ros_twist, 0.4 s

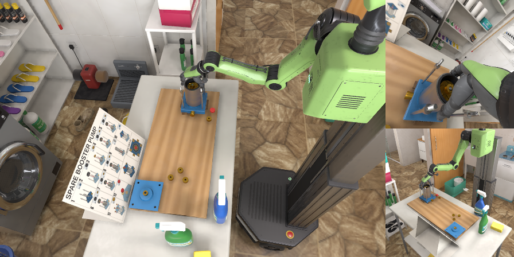R 569 -274 173, -2 -8 -100, 97 -24 0, 96, tips 15 -9 124, 24 103 125, 7 103 125, -10 40 65. Base. Camera 336 593 1169, 16 -52 -84, -98 -19 -7

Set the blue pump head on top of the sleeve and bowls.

twist: {linear: {x: 0.006, y: 0.001, z: 0.040}, angular: {x: 0.00, y: 0.00, z: -0.02}}
gripper: {position: 0.096}
thumb: {thumb_x: 0.000, thumb_y: 0.000, thumb_z: 0.000}
index: {index_x: 0.000, index_y: 0.000, index_z: 0.000}
middle: {middle_x: 0.000, middle_y: 0.000, middle_z: 0.000}
ring: {ring_x: 0.000, ring_y: 0.000, ring_z: 0.002}
cmd_vel: {linear: {x: 0.000, y: 0.000}, angular: {z: 0.000}}
